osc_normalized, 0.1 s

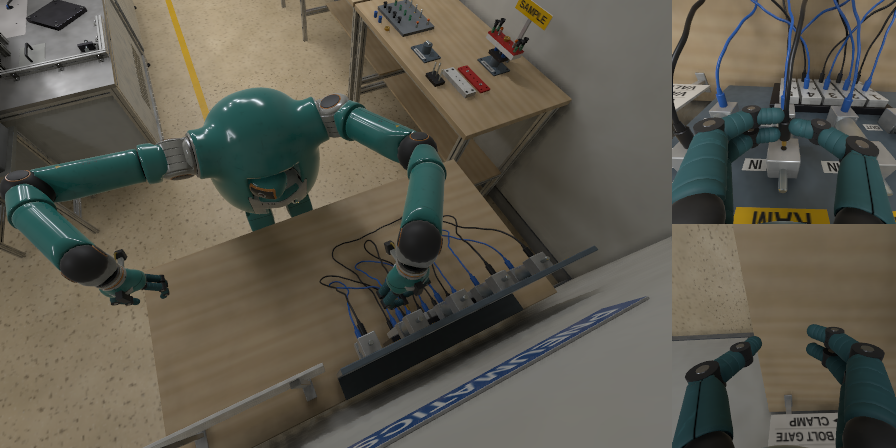R 345 -420 176, 1 0 -100, 0 100 0, 50, tips 0 -34 146, 12 33 147, -12 33 147. L 624 156 282, 16 -1 -99, 1 100 0, 5, tips 0 13 130, 12 -8 130, -12 -11 131. Base. Camera 722 -65 974, -42 20 -88, 40 92 2

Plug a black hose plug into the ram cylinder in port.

[0.000, 0.000, 0.000, 0.000, 0.000, 0.000, 0.20, 0.000, 0.000, 0.000, 0.000, 0.000, 0.000, 0.000, 0.000, 0.000, 0.011, 0.004, 0.002, 0.001, 0.004, 0.004, 1.00, 0.000, 0.000, 0.000, 0.000, 0.000, 0.000, 0.000, 0.000, 0.000, 0.000, 0.000, 0.000]
